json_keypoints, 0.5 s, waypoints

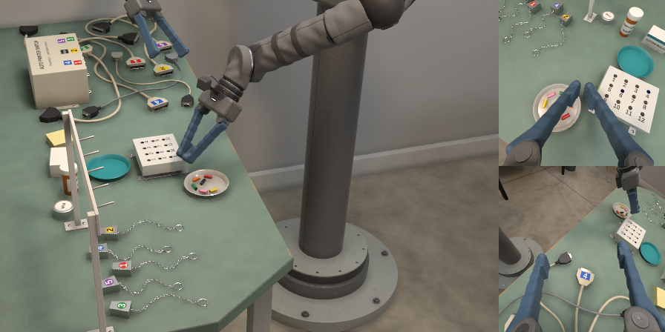R 453 -241 147, 15 77 -62, 92 13 38, 124. L 699 37 71, 69 -13 -71, -24 -97 -5, 6. Camera 1866 1102 1128, -66 -50 -57, -62 79 3
{"right": {"points": [435.8, -333.4, 222.0, 387.2, -250.5, 120.2, 519.3, -231.6, 174.3]}, "left": {"points": [615.3, 52.6, 156.4, 695.5, 24.0, 70.7, 701.7, 49.7, 72.1]}}

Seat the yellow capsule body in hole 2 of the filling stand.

{"right": {"points": [435.9, -333.1, 222.1, 387.3, -250.3, 120.3, 519.4, -231.4, 174.4]}, "left": {"points": [663.4, 123.2, 156.2, 699.0, 95.5, 44.0, 709.0, 124.8, 44.2]}}
